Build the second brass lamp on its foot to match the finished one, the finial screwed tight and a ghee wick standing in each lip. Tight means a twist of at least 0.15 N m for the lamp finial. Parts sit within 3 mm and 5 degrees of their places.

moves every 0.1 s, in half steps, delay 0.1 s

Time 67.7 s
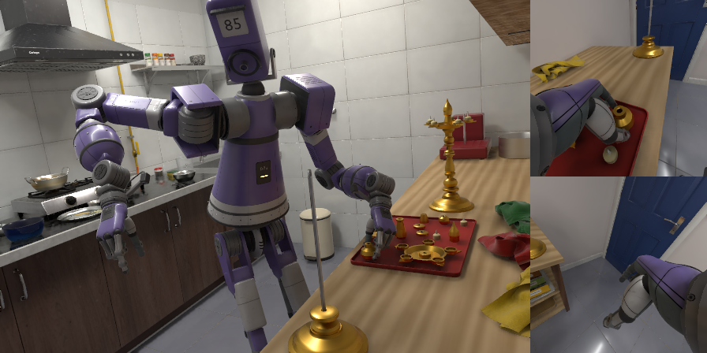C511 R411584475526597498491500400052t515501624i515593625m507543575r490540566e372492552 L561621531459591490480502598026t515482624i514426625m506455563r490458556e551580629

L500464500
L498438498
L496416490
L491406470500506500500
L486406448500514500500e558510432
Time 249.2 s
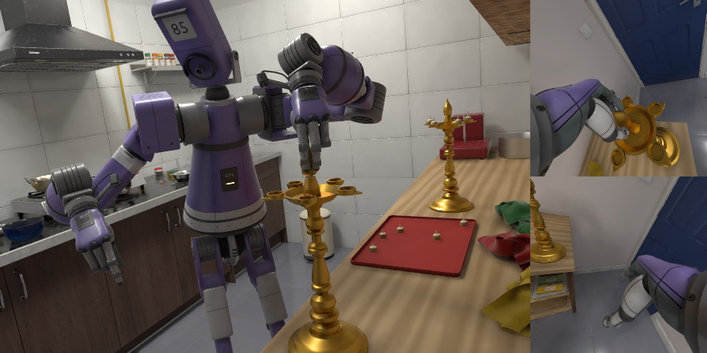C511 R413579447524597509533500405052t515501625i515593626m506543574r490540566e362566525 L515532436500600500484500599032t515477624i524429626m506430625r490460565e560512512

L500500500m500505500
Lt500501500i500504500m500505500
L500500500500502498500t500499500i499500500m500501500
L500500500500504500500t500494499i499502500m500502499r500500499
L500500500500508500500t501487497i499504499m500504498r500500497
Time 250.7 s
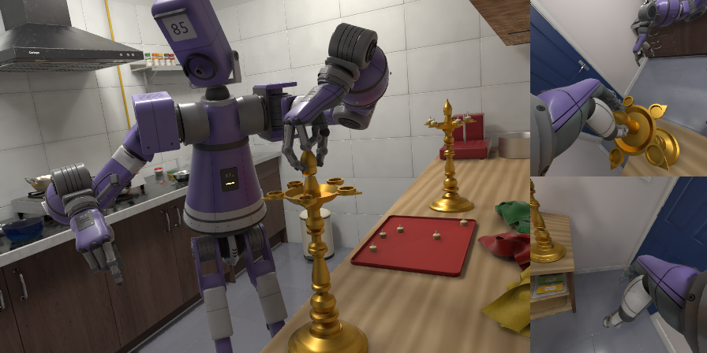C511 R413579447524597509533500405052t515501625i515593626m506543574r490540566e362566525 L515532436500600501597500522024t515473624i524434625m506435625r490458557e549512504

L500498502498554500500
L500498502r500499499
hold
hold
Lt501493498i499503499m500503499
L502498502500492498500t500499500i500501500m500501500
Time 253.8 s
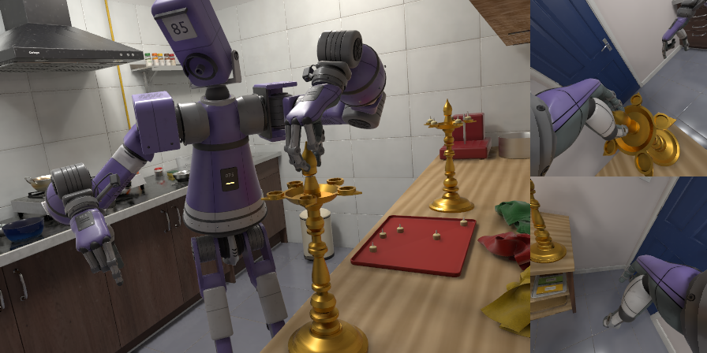C511 R413579447524597509533500405052t515501625i515593626m506543574r490540566e362566525 L515532436500600501579499562024t515473624i524434626m507435625r490460559e558515511

L500498502498584500500t501490497i499507498m500506498
L500498502498550498500t500497499i500502499m500502499r500500501
L500498502500510498500t500501500i500499500m500499500
L502498502500468498500t500501500i500498500m500498500e537512519
L502500502500434498500t500501500i500498500m500498500
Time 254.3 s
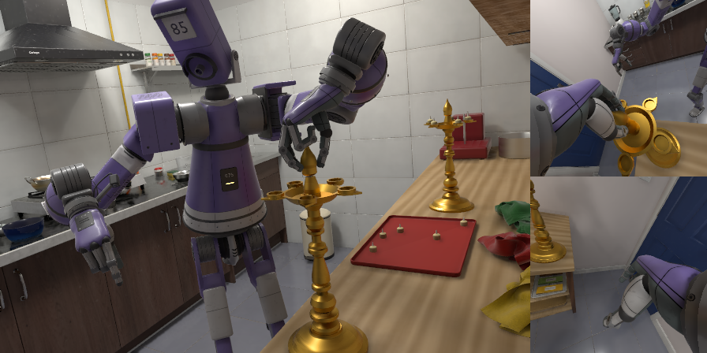C511 R413579447524597509533500405052t515501625i515593626m506543574r490540566e362566525 L515532436500600500599500510027t514475624i524433626m507434626r490459558e547510503

L502502502500408500500t501502500i500497500m500498500
L502502500500394500500t501503500i500496500m500497500
L500502500500386500500m500497499e557502548
L498500500498384500500m500497499
L500498500498384500500i499500500m500499500r500501504
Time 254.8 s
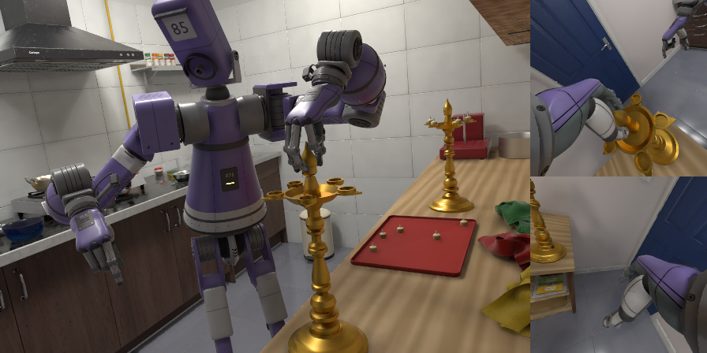C511 R413579447524597508533500405052t515501625i515593626m506543574r490540566e362566525 L516533436501600501555498583034t515478624i524428626m507430625r490459559e563513515

L500500500498388502500t500499500i500501500r500501505
L500498498498398500500r500501506
L498500498498416500500t500497500i500504500m500503500r500500504
L500500500500452500500t500495500i500506500m500506500
Lt500495500i500506500
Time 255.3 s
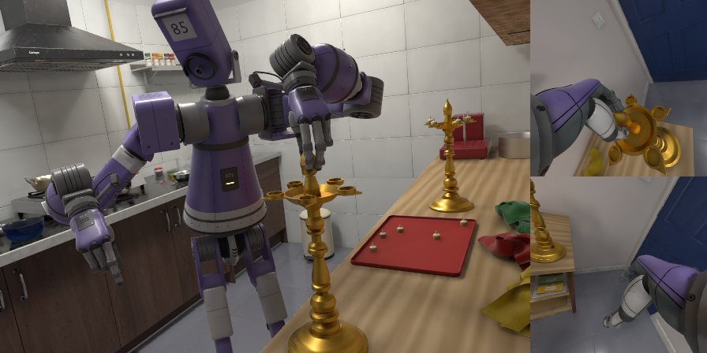C511 R413579447524597509533500405052t515501625i515593626m506543574r490540566e362566525 L515532436500600500471500596031t515477624i524431626m507430626r490460565e558509511

Lt500501500i500506500m500506500
L500500498500502500500t500501500i500501500m500506500
Lt500498499i500503499m500501499
L500500500500508500500t501491499i499504499m500502499
L500500502500534500500t501486497i499506498m499503498r500500497
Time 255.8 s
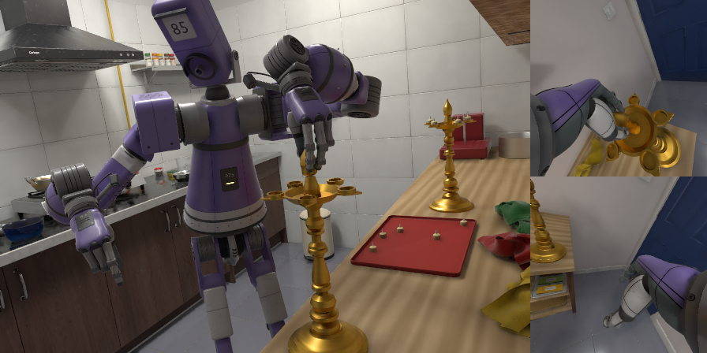C511 R413579447524597509533500405052t515501625i515593626m506543574r490540566e362566525 L516532436500600500470500595026t515476625i524435626m507436626r490460566e558509511

L498500502500564500500e527508523
L500500500500592500500i499507498m500505498r500500497
L500500500500606500500r500500497
L500498500500610502500t501487497i499509498m500506498
L500498502500614502500t500486497m500507498r500500497
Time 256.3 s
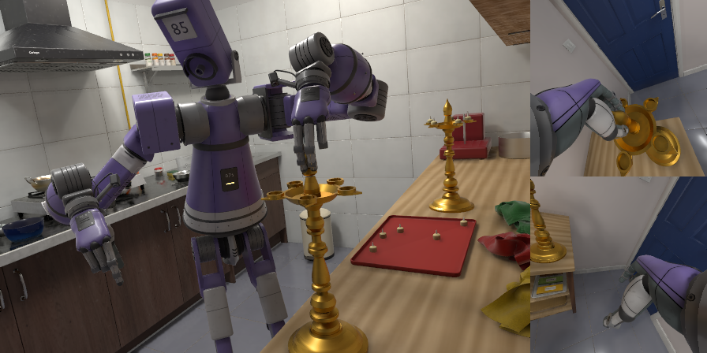C511 R413579447524597509533500405052t515501625i515593626m506543574r490540566e362566525 L515533436501600500540499592024t515474624i524434626m507436625r490460561e563513515

L500498502500614502500t500485496r500499497
L500498502500610500500i498510497m500508497
L500498502500600500500r500499497
L500498502500582500500r500499498
L500498504500550500500
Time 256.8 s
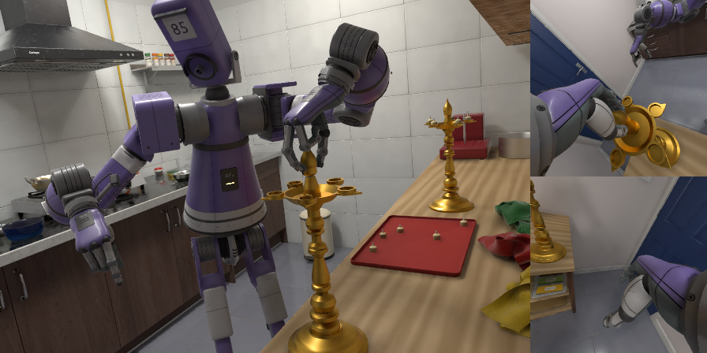C511 R413579447524597509533500405052t515501625i515593626m506543574r490540566e362566525 L515533436499600500598501521023t514473624i524435626m507435626r490459557e547510503

hold
Lt503485497r500499499
L502498502500500498500
hold
hold
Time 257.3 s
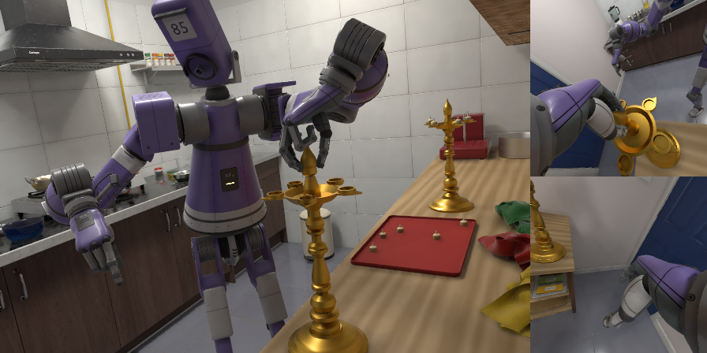C511 R413579447524597509533500405052t515501625i515593626m506543574r490540566e362566525 L515533436499600500600501505023t514473625i524435626m507435626r490457556e544508502

Lt503489497i499507498m499506497
L502498502500492498500t501496499i500502499m500502499
L502498502500464498500t500501500i500499500m500499500
L502500502500432500500t500501500i500499500e573528542
L504500502498406500500t500502500i500498500m500498500
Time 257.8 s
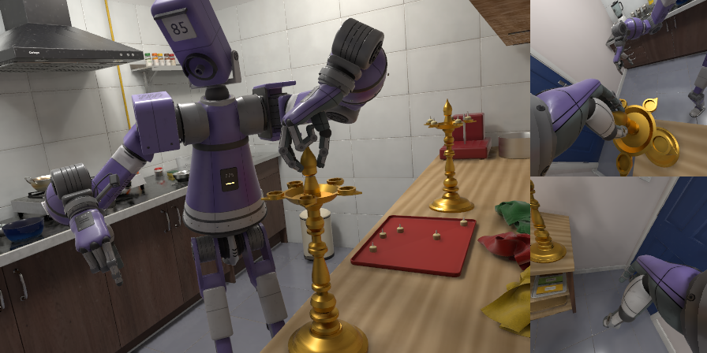C511 R413579447524597509533500405052t515501625i515593626m506543574r490540566e362566525 L515532436500600501598499521026t513475625i524434626m506434626r490457556e551511506

L502500500498390500500t501502500i500498500m500498500
L502500500498384500500t501504500i499496500m500496500r500501502
L500502500498380500500t501502500i499496500m500496499r500501505
L500500500498382502500t501501500m500498500r500501506
L498500500498382502500i500500499r500501505
